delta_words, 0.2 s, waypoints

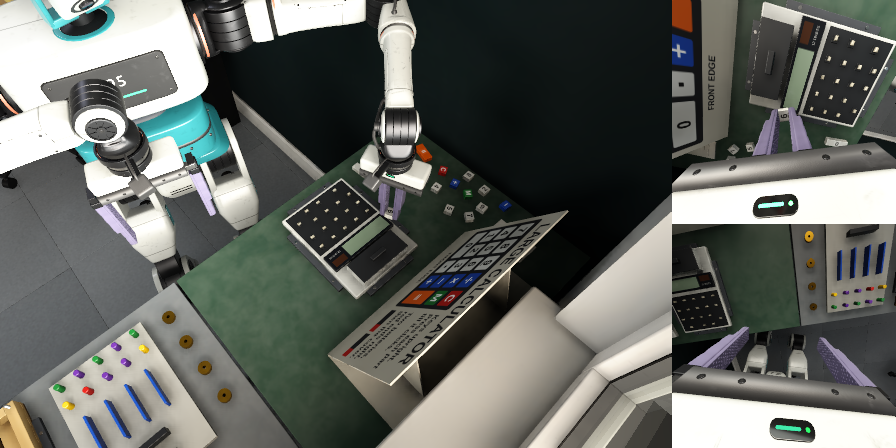R -309 650 411, 0 100 0, -91 0 -41, 128. L 92 823 537, 1 100 0, -90 1 45, 18. Base. Camera 905, -3 85 52, 100 3 0

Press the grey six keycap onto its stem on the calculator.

R tipaway 0 L left 60 down 2 away 8 cw 11 tipleft 1 close 18 B500500500
